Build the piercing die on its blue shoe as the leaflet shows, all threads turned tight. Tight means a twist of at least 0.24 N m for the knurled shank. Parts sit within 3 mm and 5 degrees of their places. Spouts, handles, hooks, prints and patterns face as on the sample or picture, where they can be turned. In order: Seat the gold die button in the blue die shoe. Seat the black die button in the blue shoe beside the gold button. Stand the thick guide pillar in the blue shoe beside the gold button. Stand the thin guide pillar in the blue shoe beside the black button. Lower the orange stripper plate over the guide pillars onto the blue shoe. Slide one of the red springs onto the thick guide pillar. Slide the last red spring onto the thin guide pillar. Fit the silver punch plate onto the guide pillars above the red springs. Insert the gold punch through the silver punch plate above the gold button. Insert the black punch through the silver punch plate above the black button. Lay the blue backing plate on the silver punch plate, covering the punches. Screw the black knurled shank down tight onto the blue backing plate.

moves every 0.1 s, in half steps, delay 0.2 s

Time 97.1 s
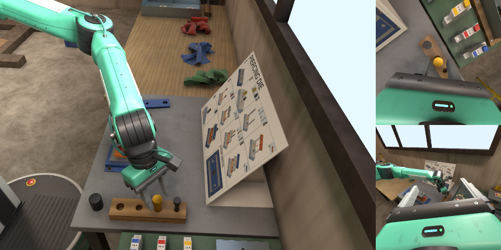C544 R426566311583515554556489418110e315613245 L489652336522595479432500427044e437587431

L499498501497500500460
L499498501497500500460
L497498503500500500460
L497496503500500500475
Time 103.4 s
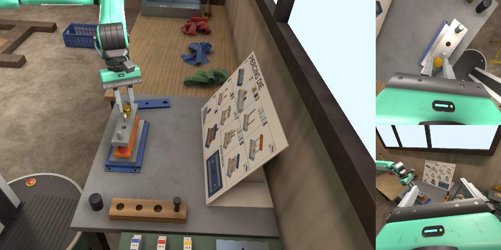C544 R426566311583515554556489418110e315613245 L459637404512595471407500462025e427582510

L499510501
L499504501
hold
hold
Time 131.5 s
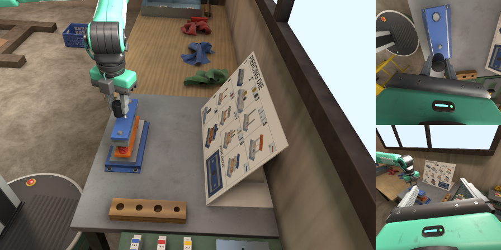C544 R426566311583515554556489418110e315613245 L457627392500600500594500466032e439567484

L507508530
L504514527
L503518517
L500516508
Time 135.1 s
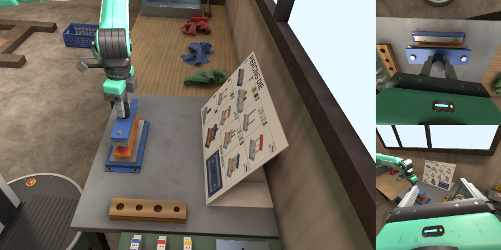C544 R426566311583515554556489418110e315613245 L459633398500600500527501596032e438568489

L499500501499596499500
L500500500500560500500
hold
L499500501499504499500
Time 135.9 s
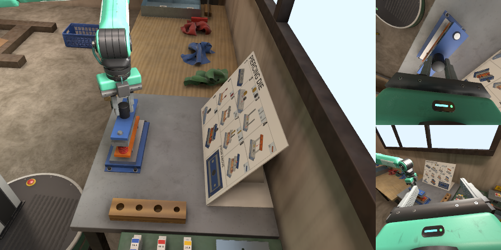C544 R426566311583515554556489418110e315613245 L459633398500600500591500542032e438568489

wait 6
L499496501500500500510
L499498501500500500509
hold
L497500503500470500500
L497502503499426499500
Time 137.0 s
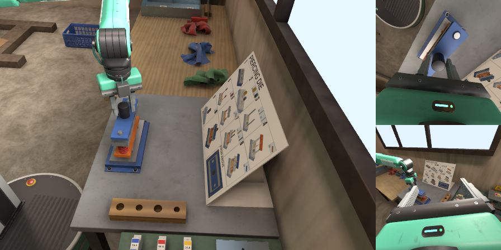C544 R426566311583515554556489418110e315613245 L459633398500600500591500542041e438568489

L499502501499400499500
L499500501500392500500
L499498501500390500500
L499498501500392500500
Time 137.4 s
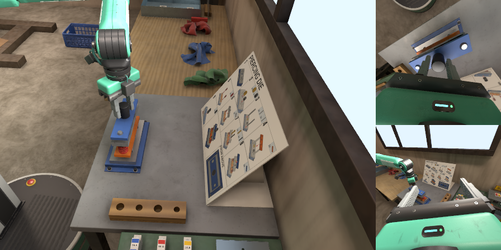C544 R426566311583515554556489418110e315613245 L459634398500600499554500584041e438569489

L497498503499392501500e501496501
L497498503499392501500
L497498503500392500500
L499498501500392500500
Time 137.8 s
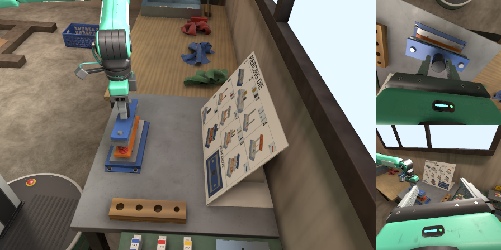C544 R426566311583515554556489418110e315613245 L459634398500600500485500599041e438569489

L499498501500392500500
L499498501500392500500
L499498501499392499500
L497498503499390499500
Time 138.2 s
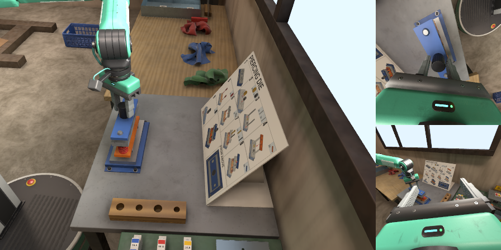C544 R426566311583515554556489418110e315613245 L459634398500600500412500548041e438569489

L497498503500390500500
L497498503500392500500e501498496
L499500501500392500500
L499498501499392501500
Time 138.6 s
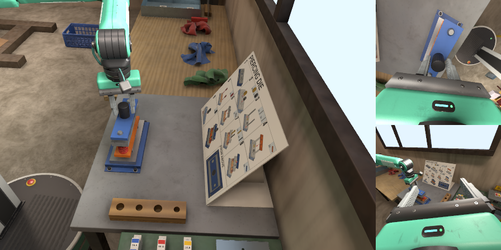C544 R426566311583515554556489418110e315613245 L459633398500600500405500468041e438570489

L499498501499392501500
L499498504500392500500
L499500504500392500500
L497500503500392500500
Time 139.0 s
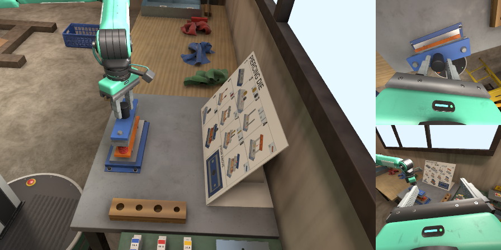C544 R426566311583515554556489418110e315613245 L459634398500600499458499409041e438571489

L497498503500392500500e501496496
L499498501500392500500
L499498501500392500500
L499498501500390500500
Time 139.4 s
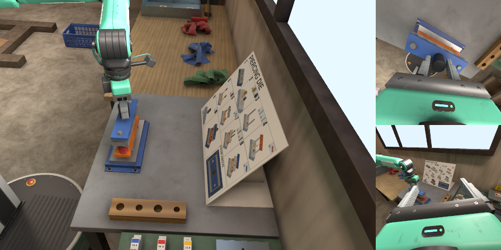C544 R426566311583515554556489418110e315613245 L459634398500600499528499404041e437571489

L497498503500390500500
L497498503500392500486
L497498503500450500500
L499498501500536500500
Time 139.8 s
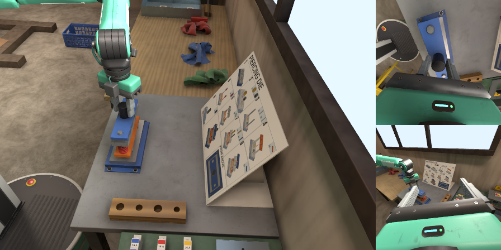C544 R426566311583515554556489418110e315613245 L459634398500600500594500465041e438572489

L499500501500592500500
L499500501500608500500e501492496
L499498501500608500492
L497498503500608500500
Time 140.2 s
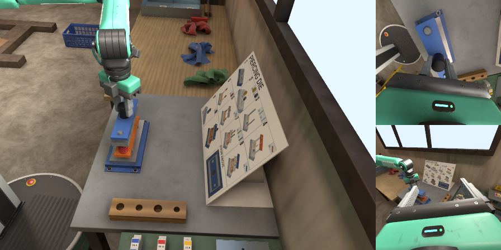C544 R426566311583515554556489418110e315613245 L459634398500600500579500439032e438572489

L497498503500608500500
L497498503500608500500
L497498503500610500500
L499498501500610500500
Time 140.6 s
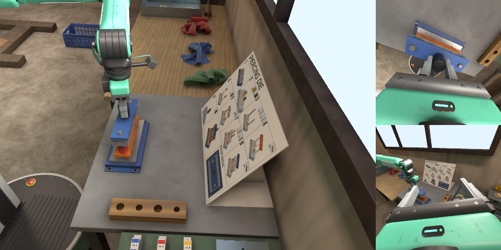C544 R426566311583515554556489418110e315613245 L459634398500600500510500400032e438571489

L499498501499608499500e501492496
L497498503499608499500
L499498501499608499500
L499498501499608499500
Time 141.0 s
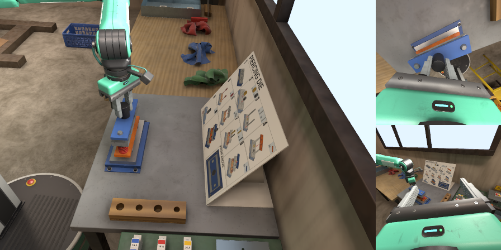C544 R426566311583515554556489418110e315613245 L459634398500600500434500425032e438570489

L499498501499608499500
L499498501499608499500
L499498501499610499500
L499498501499610499500e500496500
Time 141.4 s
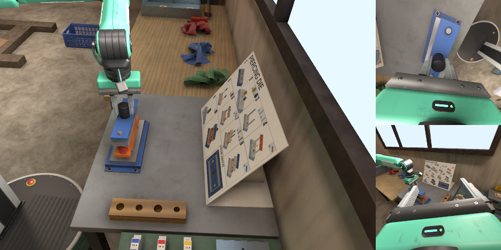C544 R426566311583515554556489418110e315613245 L459634398500600500401500487032e438570489

L497498503499608499500
L499498504499608499500
L500498503500608500500
L500498503500608500500
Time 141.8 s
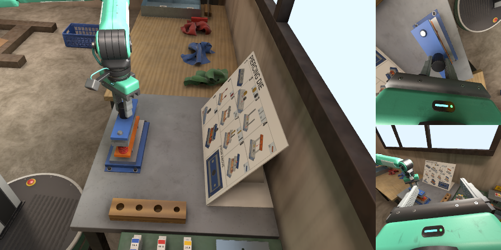C544 R426566311583515554556489418110e315613245 L459634398500600500430500572032e438569489

L497498503499608499500e501494499
L497496503499608499500
L499496504500610500500
L499496504500610500500
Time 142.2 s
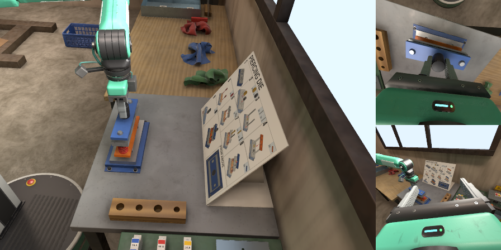C544 R426566311583515554556489418110e315613245 L459634398500600500504500600032e438569489

L499496504499608499500
L499496504500608500500
L499496504500580500500
L499496504500536500500
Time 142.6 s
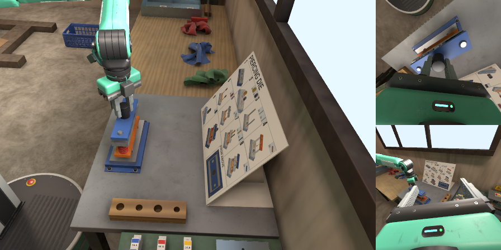C544 R426566311583515554556489418110e315613245 L459634398500600500576500565032e438569489

hold
hold
L499496504500454500510e501496499
L499496504500408500508
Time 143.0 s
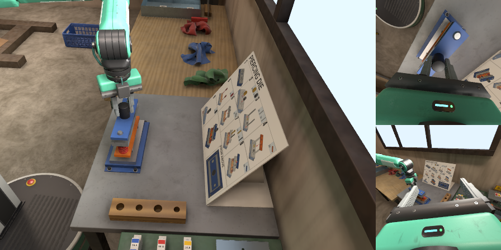C544 R426566311583515554556489418110e315613245 L459634398500600500591500542032e438569489

L497498503499392501500
L497500500499390501500
L499500501500390500500e503498494
L499498501500392500500
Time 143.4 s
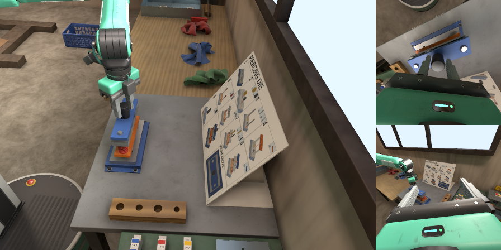C544 R426566311583515554556489418110e315613245 L459634398500600499547501588040e437569490

L499498501500392500500
L497500503500392500500
L497498503500392500500
L497498503500392500500
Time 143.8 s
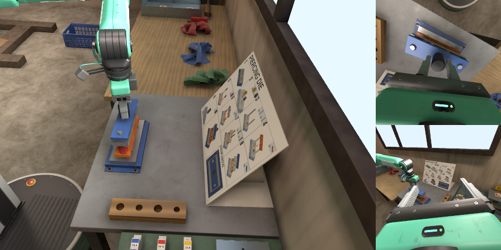C544 R426566311583515554556489418110e315613245 L459634398500600500467500594040e438569489

L499498501499392499500
L499498501499392499500e500500500
L499498501499390501500
L499498501499390501500
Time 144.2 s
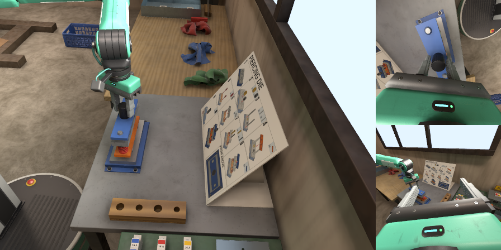C544 R426566311583515554556489418110e315613245 L459634398500600500413500550040e438570489

L497500503500392500500
L497500503500392500500
L499498501500392500500e501500496
L499498501500392500500
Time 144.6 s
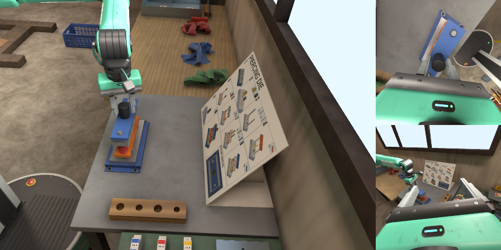C544 R426566311583515554556489418110e315613245 L459634398500600499404500470040e438571489

L497498503500392500500
L497498503500392500500
L497500503500392500500
L499500501500392500500e501498496
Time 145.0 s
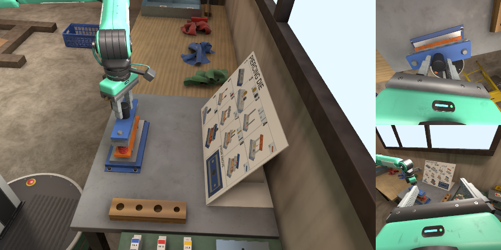C544 R426566311583515554556489418110e315613245 L459634398500600499466500406040e438571489

L499498501500392500500
L499498501500392500500
L497500503500392500500
L497498503500390500500
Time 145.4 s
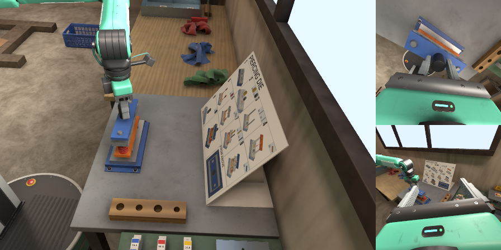C544 R426566311583515554556489418110e315613245 L459634398500600500545500411040e438571489

L497498503500390500500
L499498501500408500487
L499498501500484500500
L499498501500564500500e501494496
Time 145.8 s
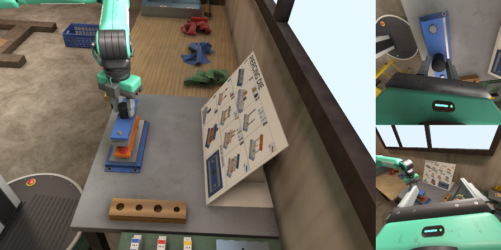C544 R426566311583515554556489418110e315613245 L459634398500600500596500471039e438572489

L499498501499602499500
L499498501499608499492
L499498501500608500500
L499498501499608499500
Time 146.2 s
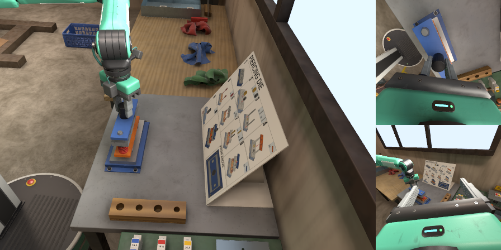C544 R426566311583515554556489418110e315613245 L459634398500600500574500432032e438572489

L499498501499608499500e500496500
L499498501499610499500
L499498501499610499500
L499498501499608499500
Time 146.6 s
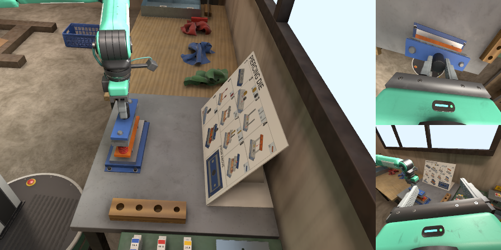C544 R426566311583515554556489418110e315613245 L459634398500600500501500400032e438571489

L499498501499608499500
L499498501499608499500e501492496
L499498501499608499500
L499498501499610499500
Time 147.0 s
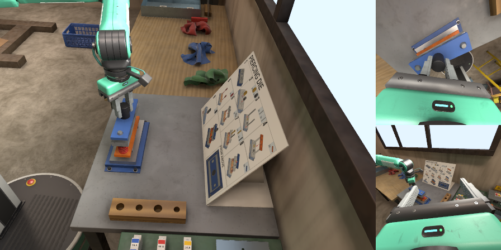C544 R426566311583515554556489418110e315613245 L459634398500600500428500431032e438571489

L499498501500608500500
L499498501500608500500
L499498501499610499500
L499498501499608499500
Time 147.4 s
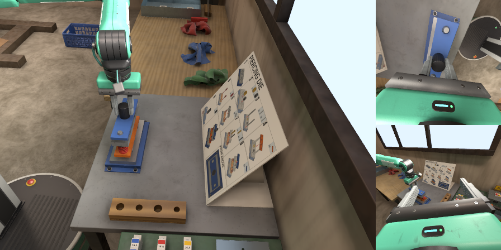C544 R426566311583515554556489418110e315613245 L459634398500600500400500496032e438570489

L499498501500608500500e501492499
L499498501500608500500
L499498501500610500500
L499498501500608500500
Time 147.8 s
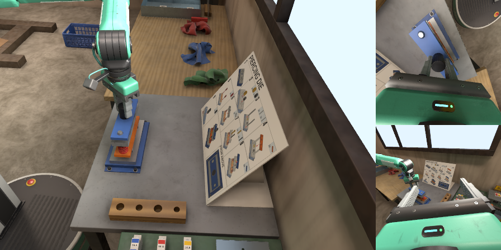C544 R426566311583515554556489418110e315613245 L459634398500600500436500577032e438569489

L499498501500608500500
L499498501500608500500
L499498501500608500500e501494501
L499498501500610500500
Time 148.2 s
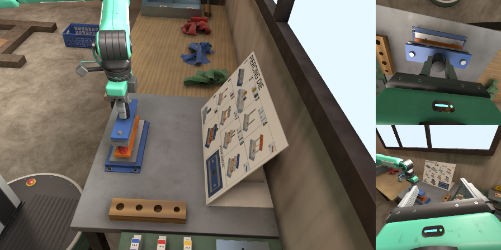C544 R426566311583515554556489418110e315613245 L459634398500600500513500599032e438569489

L500498503500610500500
L500498503500600500500
L500498503500562500500
hold
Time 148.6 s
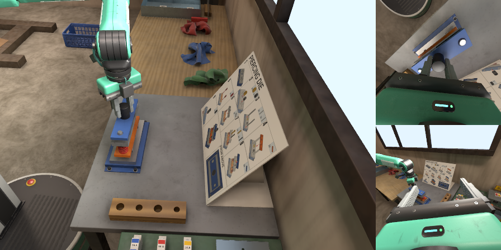C544 R426566311583515554556489418110e315613245 L459634398500600500581500559032e438569489

L500498503500504500500
hold
hold
L500498503500452500510
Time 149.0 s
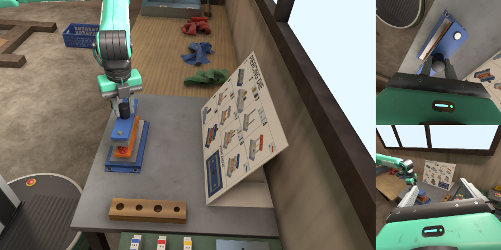C544 R426566311583515554556489418110e315613245 L459634398500600500591500542032e438569489

L499498501500408500509
L499498501500392500500e501498499
L497498503500390500500
L497498503500390500500
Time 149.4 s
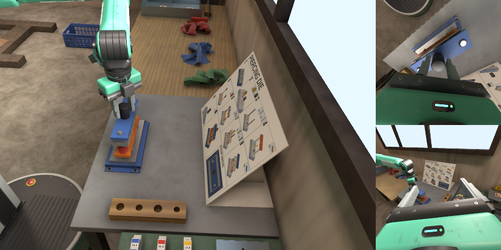C544 R426566311583515554556489418110e315613245 L459634398500600500564500576041e438569489

L497498503500390500500
L499498504500392500500
L499498501499392499500
L499500501499392499500e500502500
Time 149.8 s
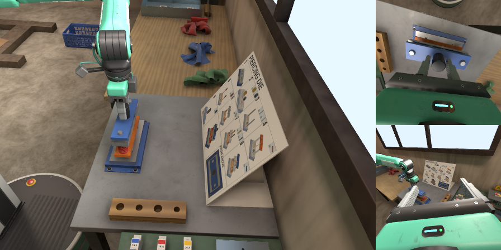C544 R426566311583515554556489418110e315613245 L459634398500600500487500599041e438569489

L497498503499392501500
L497498503499390501500
L499498501500392500500
L499498501500392500500e501498496
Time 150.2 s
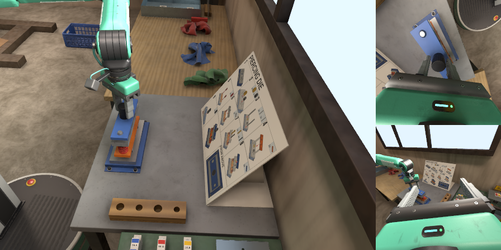C544 R426566311583515554556489418110e315613245 L459634398500600500425500566041e438570489

L499498501500392500500
L497498503500392500500
L497498503500390500500
L497498503499390499500
